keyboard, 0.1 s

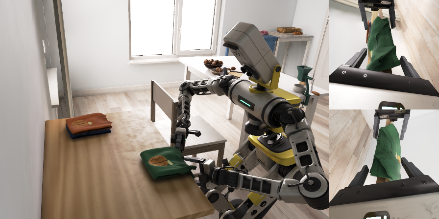R 83 713 1102, -17 26 -95, -4 -97 -25, 93. L 127 713 980, -75 26 61, 20 97 -16, 92. Base. Camera 710, 1 41 91, 100 -3 0

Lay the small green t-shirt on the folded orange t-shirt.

R> r1 L> r1
